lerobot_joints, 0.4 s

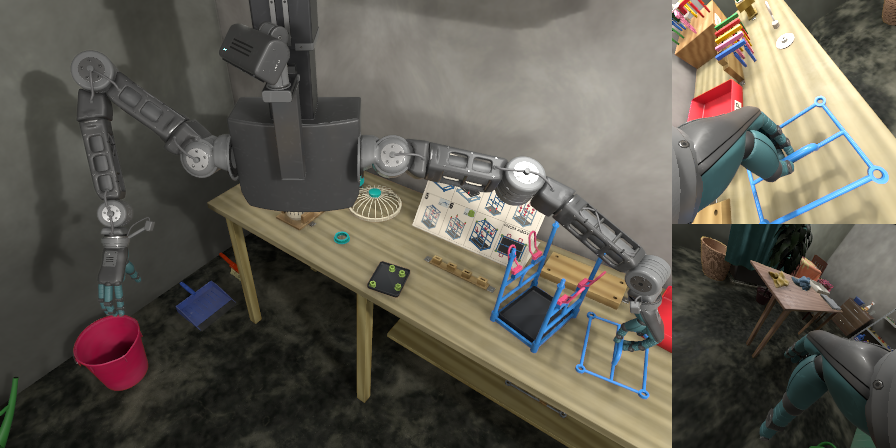R joints 20 134 -67 144 1 -12 105, 288 -446 209, 0 0 -100, 100 0 0, 96, tips 15 -12 123, 21 106 124, 4 106 125, -13 107 122. L joints 37 84 -65 41 104 -54 19, 308 851 112, -16 -33 -93, -40 -84 37, 7, tips 15 -35 124, 24 -56 125, 6 -57 125, -10 -42 56. Torso joints 419. Base. Camera 1037 191 1078, -77 -7 -63, -7 100 -3
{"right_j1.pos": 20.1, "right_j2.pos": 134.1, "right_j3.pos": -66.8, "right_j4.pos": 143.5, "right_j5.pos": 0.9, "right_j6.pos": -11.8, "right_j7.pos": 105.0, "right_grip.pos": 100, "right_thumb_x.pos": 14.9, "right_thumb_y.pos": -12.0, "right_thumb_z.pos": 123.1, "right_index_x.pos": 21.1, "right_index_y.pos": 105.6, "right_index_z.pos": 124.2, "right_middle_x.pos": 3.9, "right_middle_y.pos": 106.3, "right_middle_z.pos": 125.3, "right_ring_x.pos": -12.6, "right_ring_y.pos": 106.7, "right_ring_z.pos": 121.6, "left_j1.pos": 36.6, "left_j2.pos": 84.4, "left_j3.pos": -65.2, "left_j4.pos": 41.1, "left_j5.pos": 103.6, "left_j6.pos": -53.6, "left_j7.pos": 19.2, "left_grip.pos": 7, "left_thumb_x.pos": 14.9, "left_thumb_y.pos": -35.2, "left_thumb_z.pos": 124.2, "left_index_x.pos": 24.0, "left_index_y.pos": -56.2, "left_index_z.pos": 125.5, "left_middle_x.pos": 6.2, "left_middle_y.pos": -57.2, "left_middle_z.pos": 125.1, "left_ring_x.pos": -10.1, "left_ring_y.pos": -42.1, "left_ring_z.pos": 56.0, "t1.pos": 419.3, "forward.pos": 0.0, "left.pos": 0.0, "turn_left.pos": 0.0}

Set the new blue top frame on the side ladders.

{"right_j1.pos": 20.1, "right_j2.pos": 134.1, "right_j3.pos": -66.8, "right_j4.pos": 143.5, "right_j5.pos": 0.9, "right_j6.pos": -11.8, "right_j7.pos": 105.0, "right_grip.pos": 100, "right_thumb_x.pos": 14.9, "right_thumb_y.pos": -12.0, "right_thumb_z.pos": 123.1, "right_index_x.pos": 21.1, "right_index_y.pos": 105.6, "right_index_z.pos": 124.3, "right_middle_x.pos": 3.9, "right_middle_y.pos": 106.3, "right_middle_z.pos": 125.3, "right_ring_x.pos": -12.6, "right_ring_y.pos": 106.7, "right_ring_z.pos": 121.6, "left_j1.pos": 42.2, "left_j2.pos": 91.9, "left_j3.pos": -58.7, "left_j4.pos": 48.2, "left_j5.pos": 97.7, "left_j6.pos": -64.3, "left_j7.pos": 16.9, "left_grip.pos": 0, "left_thumb_x.pos": 16.9, "left_thumb_y.pos": -52.3, "left_thumb_z.pos": 117.9, "left_index_x.pos": 22.1, "left_index_y.pos": -47.3, "left_index_z.pos": 122.0, "left_middle_x.pos": 5.6, "left_middle_y.pos": -49.5, "left_middle_z.pos": 121.4, "left_ring_x.pos": -10.1, "left_ring_y.pos": -41.7, "left_ring_z.pos": 56.5, "t1.pos": 419.3, "forward.pos": 0.0, "left.pos": 0.0, "turn_left.pos": 0.0}
